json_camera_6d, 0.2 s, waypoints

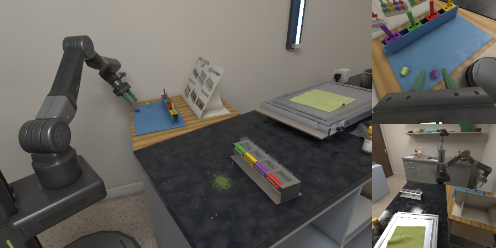R -322 -142 1418, 68 73 13, -32 45 -84, 42. Base. Camera 1366, -8 -89 -45
{"arm": {"position": [-0.322, -0.142, 1.418], "rotation": [0.665, -0.523, -0.534, -0.319, 0.447, -0.836], "gripper": 0.042}, "base": [0.000, 0.000, 0.000]}

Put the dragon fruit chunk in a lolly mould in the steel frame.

{"arm": {"position": [-0.311, -0.125, 1.426], "rotation": [0.665, -0.523, -0.534, -0.319, 0.447, -0.836], "gripper": 0.042}, "base": [0.000, 0.000, 0.000]}
